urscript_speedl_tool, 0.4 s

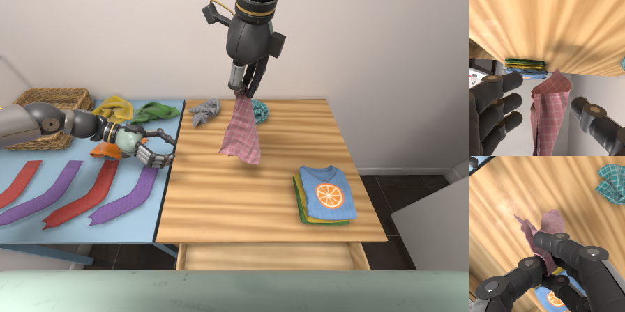R 17 255 368, -9 98 17, 50 -10 86, 0, tips 0 -4 145, 23 -4 145, 0 11 149, -23 -5 145. L -204 481 364, 87 50 0, 0 1 100, 50, tips 0 34 145, 23 -33 147, 0 -33 146, -23 -33 147. Base. Head 0 54. Camera 1445, 0 82 58, 100 0 0

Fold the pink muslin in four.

speedl(in_tool([0.000, 0.000, 0.000, 0.00, 0.00, 0.00]), a=5) # right
rq_move(255) # right
set_thumb([0.000, 0.000, 0.000]) # right
set_index([0.000, 0.000, 0.000]) # right
set_middle([0.000, 0.000, 0.000]) # right
set_ring([0.000, 0.000, 0.000]) # right
speedl(in_tool([0.000, 0.000, 0.000, 0.00, 0.00, 0.00]), a=5) # left
rq_move(154) # left
set_thumb([0.000, 0.000, 0.000]) # left
set_index([0.000, 0.000, 0.000]) # left
set_middle([0.000, 0.000, 0.000]) # left
set_ring([0.000, 0.000, 0.000]) # left
set_base([0.000, 0.000, 0.000])
set_head([0.00, 0.00])
